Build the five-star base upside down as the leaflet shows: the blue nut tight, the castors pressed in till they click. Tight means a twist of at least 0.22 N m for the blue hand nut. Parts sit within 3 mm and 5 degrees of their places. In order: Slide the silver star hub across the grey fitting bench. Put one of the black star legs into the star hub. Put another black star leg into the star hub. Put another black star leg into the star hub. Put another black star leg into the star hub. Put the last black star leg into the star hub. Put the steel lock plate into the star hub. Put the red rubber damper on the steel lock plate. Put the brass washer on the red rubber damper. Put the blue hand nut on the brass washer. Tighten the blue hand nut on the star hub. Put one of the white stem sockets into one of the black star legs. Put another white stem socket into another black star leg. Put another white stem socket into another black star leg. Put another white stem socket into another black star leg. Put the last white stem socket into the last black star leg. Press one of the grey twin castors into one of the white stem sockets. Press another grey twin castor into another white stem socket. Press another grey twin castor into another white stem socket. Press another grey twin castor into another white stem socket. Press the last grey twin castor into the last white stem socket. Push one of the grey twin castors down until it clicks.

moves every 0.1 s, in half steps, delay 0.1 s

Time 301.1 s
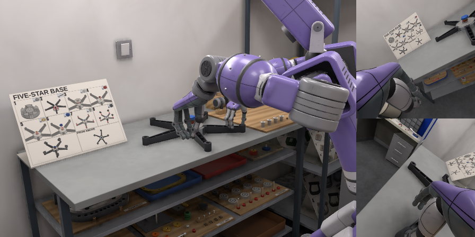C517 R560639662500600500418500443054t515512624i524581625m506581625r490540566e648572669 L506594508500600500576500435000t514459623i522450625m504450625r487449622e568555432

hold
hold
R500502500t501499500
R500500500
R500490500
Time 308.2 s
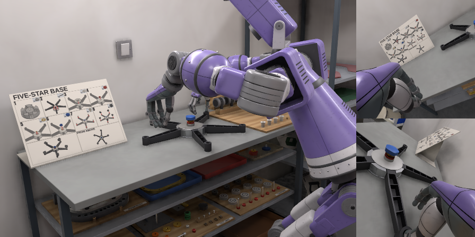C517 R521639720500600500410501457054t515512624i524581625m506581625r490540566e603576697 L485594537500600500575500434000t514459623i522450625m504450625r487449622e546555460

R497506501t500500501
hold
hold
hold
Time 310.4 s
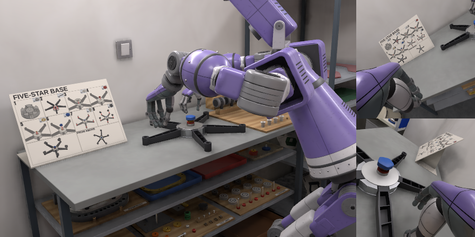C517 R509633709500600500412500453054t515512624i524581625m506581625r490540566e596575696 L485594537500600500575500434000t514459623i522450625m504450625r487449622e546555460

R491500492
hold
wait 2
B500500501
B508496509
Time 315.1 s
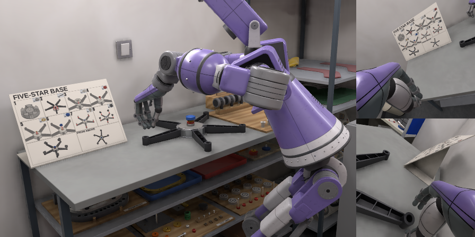C517 R462634707500600500425500434054t515512624i524581625m506581625r490540566e550576712 L476594535500600500587500451000t514459623i522450625m504450625r487449622e551555473

R505442467500484500500
R509450439500470500500
R512460411500456500500
R513478393500446500500
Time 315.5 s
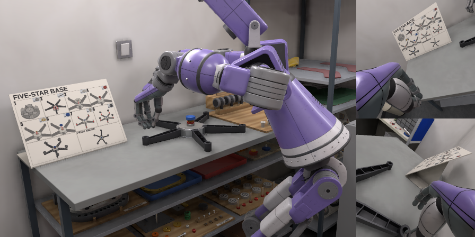C517 R463624700499600500433500426054t515512624i524581625m506581625r490540566e550571712 L476594535500600500587500451000t514459623i522450625m504450625r487449622e551555473

R513492388499444497500
R514500391499444497500
R513500399498448499500e461500475
R511500418500458500500e466498477
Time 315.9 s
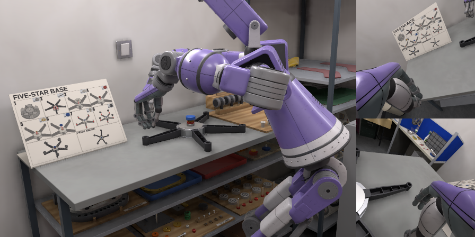C517 R466621677500600500467500406054t515512624i524581625m506581625r490540566e543571709 L476594535500600500587500451000t514459623i522450625m504450625r487449622e551555473

R508500430500466500500e470500479
R506502450500474500500e475500483
R505500467498482499500
R503498484
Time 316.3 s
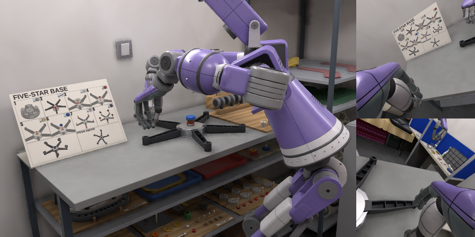C517 R468621662500600500492500400054t515512624i524581625m506581625r490540566e537571704 L476595535500600500587500451000t514459623i522450625m504450625r487449622e551555473

R501498494
R501500498500500500500
hold
hold
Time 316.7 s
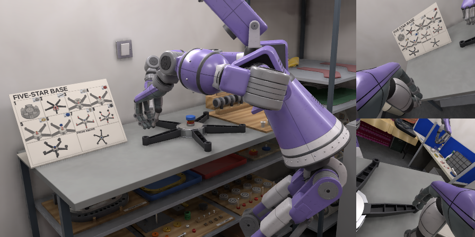C517 R469621660500600500496500400054t515512624i524581625m506581625r490540566e536571704 L476594535500600500587500451000t514459623i522450625m504450625r487449622e551555473

B500502497
B500506492
R498500499 B500510485
B500514479
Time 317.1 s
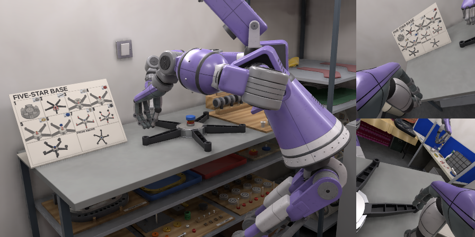C517 R469621660500600500495500400054t515512624i524581625m506581625r490540566e537571703 L475594536500600500587500450000t514459623i522450625m504450625r487449622e550555472

B501518474
B502522468
B502525463
B502528458
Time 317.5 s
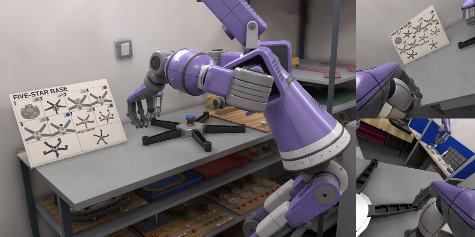C517 R472621662500600500488500401054t515512624i524581625m506581625r490540566e543571700 L469594537500600500583500444000t514459623i522450625m504450625r487449622e539555469

B502531453
B502533451
B503535447
B503537444
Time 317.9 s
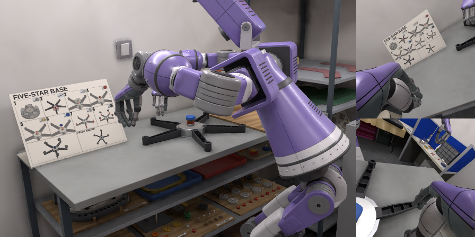C517 R478621665500600500475500403054t515512624i524581625m506581625r490540566e553571694 L459594542500600500575500434000t514459623i522450625m504450625r487449622e519555465

B503538443
B503539441
B504540439
B504540440
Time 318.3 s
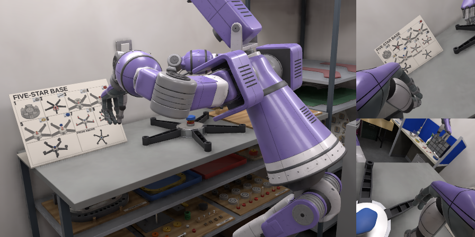C517 R486621668500600500459500409054t515512624i524581625m506581625r490540566e565571683 L446594550500600500563500422000t514459623i522450625m504450625r487449622e493555463

B503540440
B503539442
B503537445
B503536446
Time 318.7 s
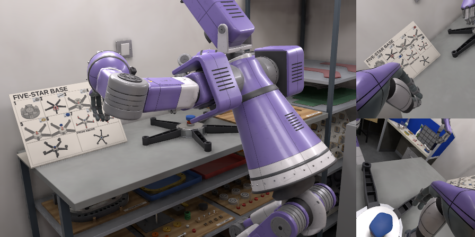C517 R494621669500600500444500417054t515512624i524581625m506581625r490540566e575571671 L435594559500600500548500412000t514459623i522450625m504450625r487449622e466555467

B503534449
B502531453
B502529457
B501525462
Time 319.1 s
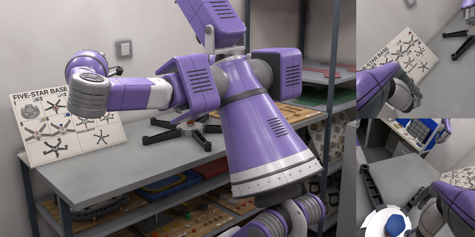C517 R502621669500600500432500426054t515512624i524581625m506581625r490540566e582571659 L426594570500600500535500406000t514459623i522450625m504450625r487449622e444555473

B501521468
B501518473
B501515478
B501511484
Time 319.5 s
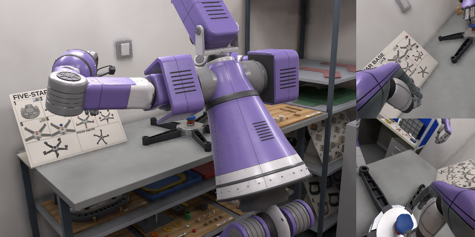C517 R507621669500600500425500433054t515512624i524581625m506581625r490540566e585571651 L422594577500600500525500403000t514459623i522450625m504450625r487449622e429555479

B500507490
hold
hold
hold
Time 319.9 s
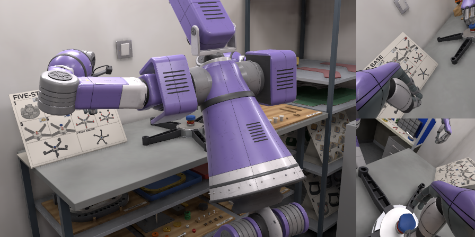C517 R508621669500600500423500436054t515512624i524581625m506581625r490540566e586571648 L420595580500600500522500402000t514459623i522450625m504450625r487449622e425555482

hold
hold
hold
R500500500500496500500
R499500502500472500500
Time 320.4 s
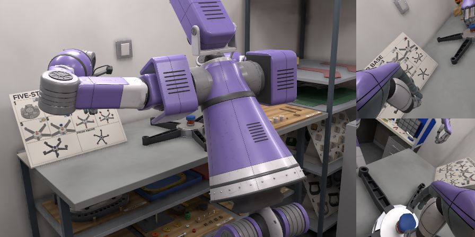C517 R508621669500600500423500436054t515512624i524581625m506581625r490540566e586571648 L421594579500600500522500402000t514459623i522450625m504450625r487449622e425555481

R498500504501444498500
R498502504501416498500
R497502501501398498500
R498500499500388500500
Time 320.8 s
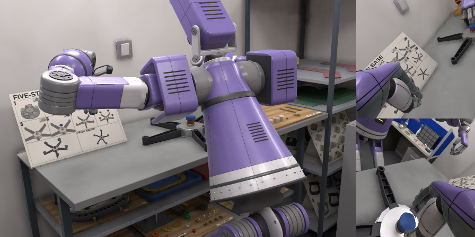C517 R508621669500600500451500413054t515512624i524581625m506581625r490540566e575571649 L421594580500600500522500402000t514459623i522450625m504450625r487449622e425555481

R499498497501388498500e388480483
R501500498501388498500e403464478
R500500500501390498500e421450475
R502498501501388498500
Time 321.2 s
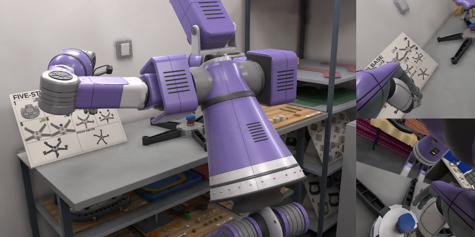C517 R508621669499600500527500404054t515512624i524581625m506581625r490540566e552567646 L421594580500600500522500402000t514459623i522450625m504450625r487449622e425555481

R502498501503390499500e474458489
R502500501503388499500
R500500500501388498500
R498498499500388500500
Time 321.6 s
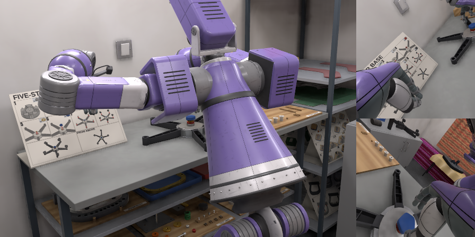C517 R508621669500600500589500454054t515512624i524581625m506581625r490540566e546558643 L421595580500600500522500402000t514459623i522450625m504450625r487449622e425556482

R500500500500388500500e529444499
R502500501500388500500
R503500499500388500500
R501506498500390500500
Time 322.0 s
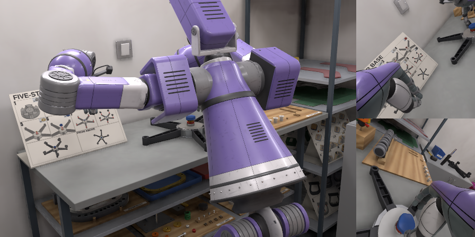C517 R508621669500600500594500533054t515512624i524581625m506581625r490540566e552548643 L421594579500600500522500402000t514459623i522450625m504450625r487449622e425555481

R500514500500390500500
R500520500500386500500
R500518500499390502500
R501518498499390502500
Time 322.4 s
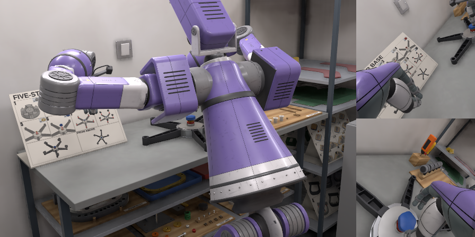C517 R508623669501600500540500591054t515512624i524581625m506581625r490540566e566544645 L421594580500600500522500402000t514459623i522450625m504450625r487449622e425555481

R500516500499388502500
R500516500500388500500e602530496
R502514501499392502500
R501514503499406502500e571532491
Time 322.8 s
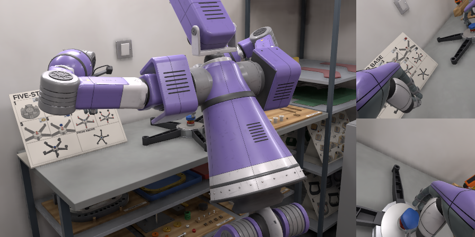C517 R508627669501600500461500592054t515512624i524581625m506581625r490540566e586547645 L421594579500600500522500402000t514459623i522450625m504450625r487449622e425555481

R500510504499424502500e548534494
R500506504499456502500e528520497
hold
hold
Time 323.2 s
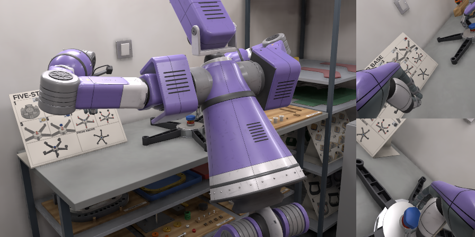C517 R508629669501600500419500558054t515512624i524581625m506581625r490540566e597553644 L421594580500600500522500402000t514459623i522450625m504450625r487449622e425555481

hold
R500502500t500505500i500495500m500495500
R500502500499500502500
Rt500505500i500495500m500495500
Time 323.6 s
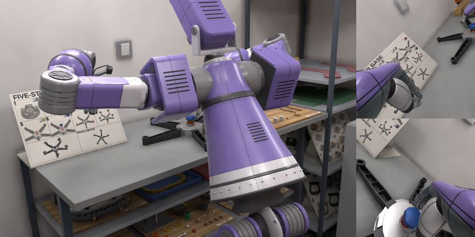C517 R508629669500600500418500558052t515513624i524580625m506580625r490540566e597553644 L421594579500600500522500402000t514459623i522450625m504450625r487449622e425555481

Rt500504500i500495500m500495500
Ri500495500m500495500
Rt500503500i500495500m500501500
Rt500503501i500501500m500501500
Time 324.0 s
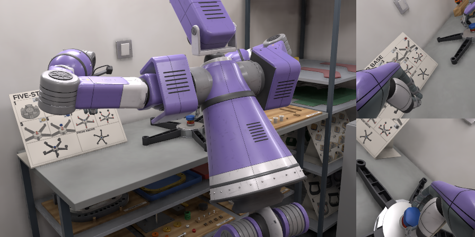C517 R508629669499600500418500558040t515519624i524574626m506575626r490540566e597553644 L421594580500600500522500402000t514459623i522450625m504450625r487449622e425555481

Rt499503501i500501500
R500504500t500499500i500498500m500499500
R500510500t501513497i499489498m500492498r500500499
R498512499t503528491i498482496m500485495r500500497
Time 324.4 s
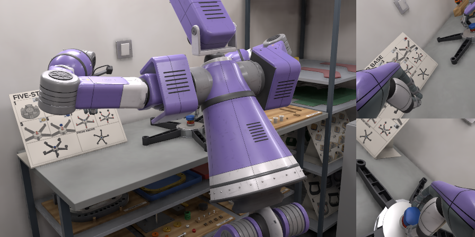C517 R508630669499600500418500558039t515521625i524574626m506576625r490540566e597553644 L421594579500600500522500402000t514459623i522450625m504450625r487449622e425555481

R500514500501504498500t504539485i498478494m500481493
R501512498499526497500r500500497
R501512498498552499500t504539485i498479494r500500497
R500512500498580499500
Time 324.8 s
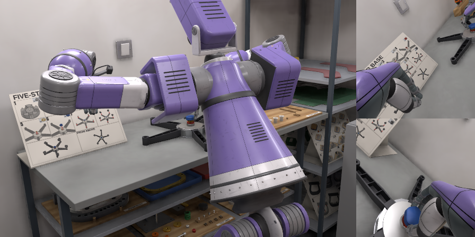C517 R508630669500600500426500567034t513523624i525572625m507572624r490540562e596554644 L421594579500600500522500402000t514459623i522450625m504450625r487449622e425555481

R500512500498600499500t507538484m499482494r500500497e434508518
R500512500498610499500e414504518
R502512501501610498500t509539484r500501497e407506515
R502512501499610497500
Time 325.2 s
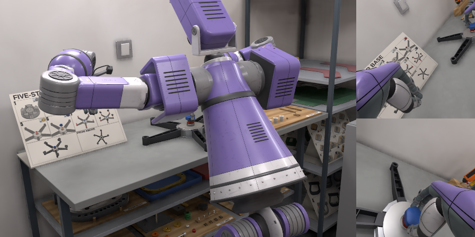C517 R508630669499600500486500599034t512523624i525571625m507572624r490540559e585555647 L421595579500600500522500402000t514459623i522450625m504450625r487449622e425555481

R502510501499612497500
R500512500499612497500r500501499
R500512500499610497500e415526494
R502512501499608497500e412502487
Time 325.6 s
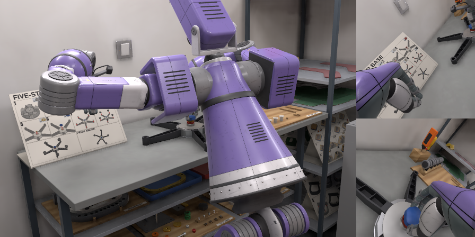C517 R508630669499600500560500580034t514523624i525571625m507572624r490542557e566559648 L421594579500600500522500402000t514459623i522450625m504450625r487449622e425555481

R502512501498610499500t508539484i496479494m499483495r500501499e418492483
R502510501498610499500e429502483
R502510501498612499500e441522486
R502510501498610499500e456538490
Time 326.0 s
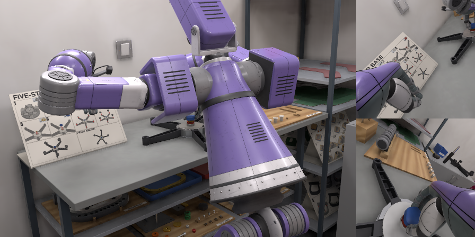C517 R508630669500600500599500513034t515522624i524571625m506571624r490543556e551558645 L421595579500600500522500402000t514459623i522450625m504450625r487449622e425555481

R502510501498608499500e471542492
R502510501500610500500
R502510501500608500500
R504510502500602500500
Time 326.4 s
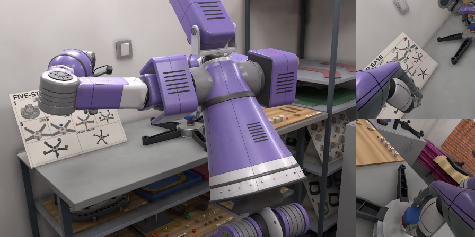C517 R507630669500600500580500440034t516522624i524571625m506571625r490543556e544565643 L421595579500600500522500402000t514459623i522450625m504450625r487449622e425555481

R504510502498590499500
R504510502497578501500
R502510501499566502500
R503510499500554500500
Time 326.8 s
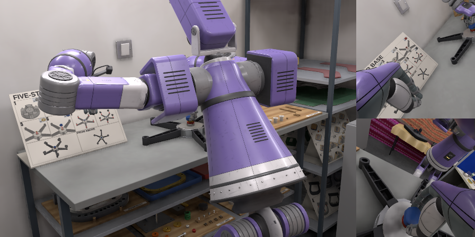C517 R507630669500600500532500405034t515522624i524571625m506571625r490543556e547569644 L421594579500600500522500402000t514459623i522450625m504450625r487449622e425555481

R503510499498542499500
R503510499498524499500
hold
R503508499500502500500
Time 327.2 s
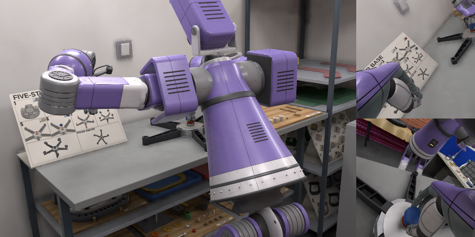C517 R507630669500600500508500400034t515522624i524571625m506571625r490543556e554570646 L421594579500600500522500402000t514459623i522450625m504450625r487449622e425555481

hold
R503510499500504500500
R503510499500524500500
R503510499500546500500
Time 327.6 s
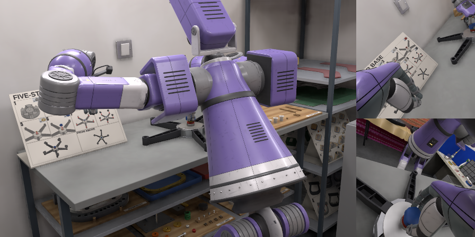C517 R507630669500600500506500400034t515522624i524571625m506571625r490543556e554569646 L421594579500600500522500402000t514459623i522450625m504450625r487449622e425555481

R503510499498570499500
R503510499498584499500e589492510
R503508499498586499500
R503508499499576502500
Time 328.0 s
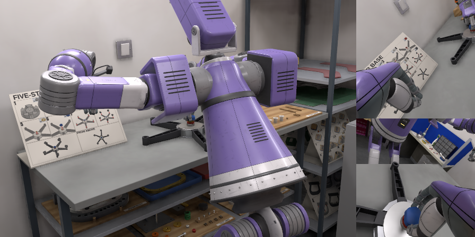C517 R508630669500600500457500410034t513522624i524571625m506572625r490543556e568568649 L421594579500600500522500402000t514459623i522450625m504450625r487449622e425555481

R502508501499566502500
R500508500499558502500
R500508500498548499500t513539484
R500508500498536499500
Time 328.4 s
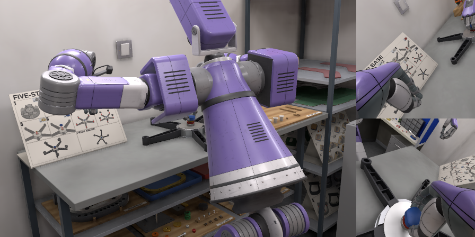C517 R508631669500600500422500437033t509523623i525570625m506572625r490543556e583566648 L421594579500600500522500402000t514459623i522450625m504450625r487449622e425555481

R500508500500522500500t516539484
hold
hold
R500500500500500500500t517540484
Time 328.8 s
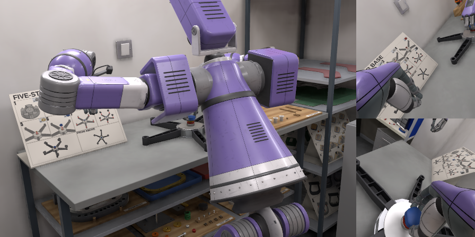C517 R508631669500600500416500446033t509523623i525570625m506572625r490543556e587565648 L421594579500600500522500402000t514459623i522450625m504450625r487449622e425555481

hold
Rt517540483i496479493m499483493
R500502500
R500500500500500500500
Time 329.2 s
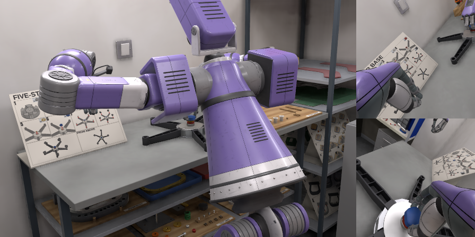C517 R508630669499600500416500445033t512523624i525570625m506572625r490543556e587565648 L421594580500600500522500402000t514459623i522450625m504450625r487449622e425555481

hold
hold
hold
hold
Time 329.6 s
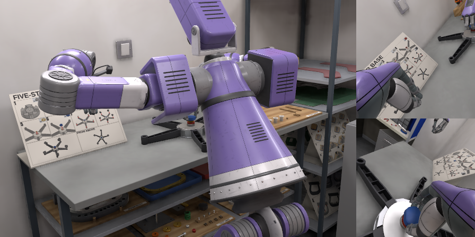C517 R508630669500600500417500445033t516523624i525572625m506571625r490543556e587565648 L421594580500600500522500402000t514459623i522450625m504450625r487449622e425555481

hold
R500504500500494500500t506523493i497487497m500491497
R500508500500482500500t500502500i500499500m500499500
R500508500500476500500t499499500i500501500m500501500
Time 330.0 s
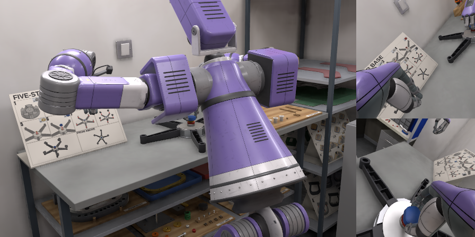C517 R508630669499600500419500442034t518522624i524572625m505571624r490543556e586565648 L421594579500600500522500402000t514459623i522450625m504450625r487449622e425555481

R500506500500478500500t499499500m500502500
R502504501500486500500t499499500i500501500m500502500
R502498501501492498500t499498500i500502500m500503500
R502490501t498491500i500507500m501509501r500499503
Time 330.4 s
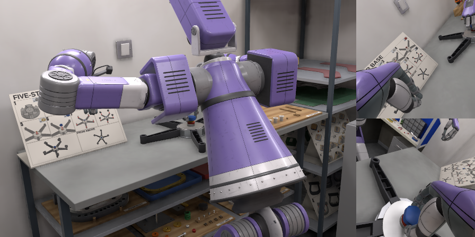C517 R508631669499600500427499432039t518520624i525575625m505573625r490543556e582567648 L421594580500600500522500402000t514459623i522450625m504450625r487449622e425555481

R500480500500498500500i499510500m501512501r500499505
R500468500t498494500i499507500m501508500r500499505
R500462500i499501500m500501500r500499506
R500464500t499500500i500497500m500497500r500499505
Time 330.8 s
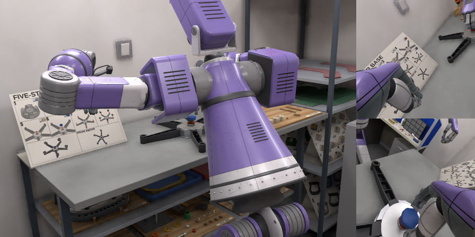C517 R508626669499600500428500431057t516512624i524584626m506584625r490542561e582565648 L421594580500600500522500402000t514459623i522450625m504450625r487449622e425555481

R500470500r500499504
R500482500
hold
hold
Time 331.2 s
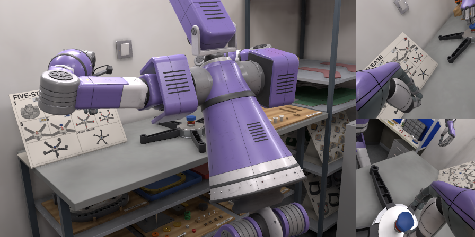C517 R508621669500600500428500431054t515512624i524581626m506581625r490540566e583562648 L421594579500600500522500402000t514459623i522450625m504450625r487449622e425555481

hold
Ri500501500m500499500
Rt500495501i498507501m499489495
Rt500486501i495516501m499471479
Rt500480499i494520499m500466460
Rt500482498i494516497m501477458
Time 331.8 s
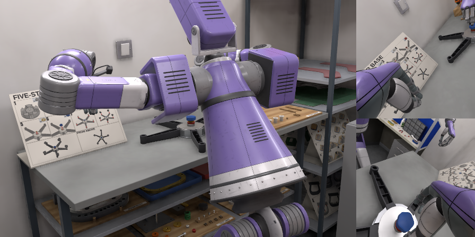C517 R508621669500600500428500431059t515502625i520594627m505559611r490540566e583562648 L421594580500600500522500402000t514459623i522450625m504450625r487449622e425555481

Ri496508497m501491476
Rm501497491
Rm500500495
hold
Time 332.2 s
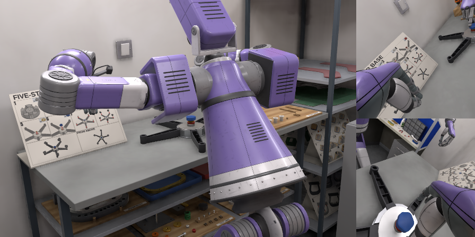C517 R508621669500600500428500431071t515488623i515605624m506543578r490540566e583562648 L421594580500600500522500402000t514459623i522450625m504450625r487449622e425555481

hold
hold
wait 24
R503486499t500506501i500492502
R507476499t500512501i500486502
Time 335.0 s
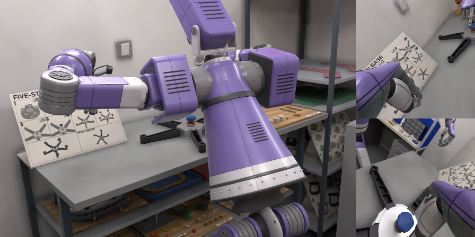C517 R508621669500600500428500431071t515488623i515605624m506544574r490540566e583562648 L421594580500600500522500402000t514459623i522450625m504450625r487449622e425555481

R530478502500506500500t500514500i500483496
R555490504498512499500t500512496i500487492
R580498506500516500500t500511490i500489485
R595500506500518500500t501512484i501489487
